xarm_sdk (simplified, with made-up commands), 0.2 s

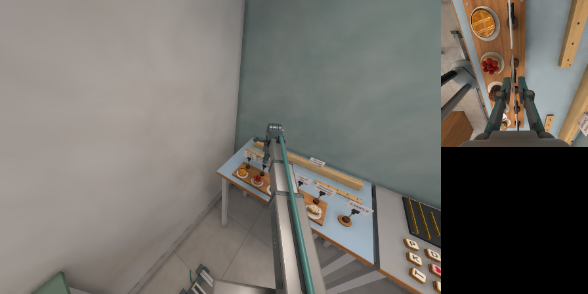R 749 -16 149, 0 0 -100, 86 -51 0, 14. Base. Camera 40 181 794, 78 10 -62, 13 -99 0
arm.set_servo_cartesian([749.0, -15.6, 149.3, -180.0, -0.3, 59.0])
arm.set_gripper_position(124)
base.move(0.0, 0.0, 0.0)

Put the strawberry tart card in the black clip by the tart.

arm.set_servo_cartesian([749.0, -15.5, 150.5, -179.9, -0.2, 59.0])
base.move(-0.1, -0.1, 0.0)
